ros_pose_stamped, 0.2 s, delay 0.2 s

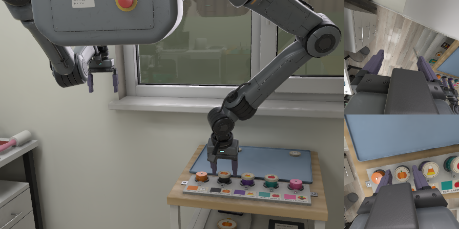R 289 -261 48, 36 -6 -93, -16 -99 0, 58. L 599 229 263, 0 0 -100, 0 -100 0, 94. Base. Camera -943 -260 586, 95 13 -27, 12 -99 -4
right_pose: {position: {x: 0.2886, y: -0.2613, z: 0.0483}, orientation: {x: 0.979, y: -0.081, z: 0.187, w: 0.014}}
right_gripper: {position: 0.0575}
left_pose: {position: {x: 0.5990, y: 0.2292, z: 0.2635}, orientation: {x: -1.000, y: 0.000, z: 0.000, w: 0.000}}
left_gripper: {position: 0.0940}
base: {forward: 0.0000, left: 0.0000, turn_left: 0.000}

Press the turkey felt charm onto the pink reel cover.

right_pose: {position: {x: 0.2890, y: -0.2614, z: 0.0571}, orientation: {x: 0.979, y: -0.081, z: 0.187, w: 0.014}}
left_pose: {position: {x: 0.5993, y: 0.2290, z: 0.2639}, orientation: {x: -1.000, y: 0.000, z: 0.000, w: 0.000}}
base: {forward: -0.0001, left: -0.0001, turn_left: 0.000}
